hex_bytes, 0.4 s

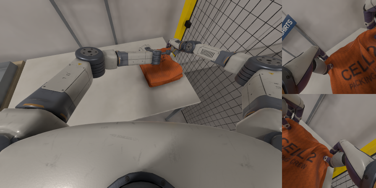R 212 510 648, -20 91 35, -45 -40 79, 0, tips 26 42 123, 15 60 126, 4 54 125, -12 49 122, -27 51 109. L 38 510 592, -13 91 39, 27 41 -87, 5, tips 17 -39 124, 16 -59 126, 4 -57 127, -13 -50 123, -28 -50 109. Base. Head 0 63. Camera 1461, 0 89 45, 100 0 0

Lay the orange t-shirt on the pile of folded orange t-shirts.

800800800800800800FFF8008008008008008008008008008008008008008008008077F9805800800800FFF800800800800800800800800800800800800800800800800800800800800
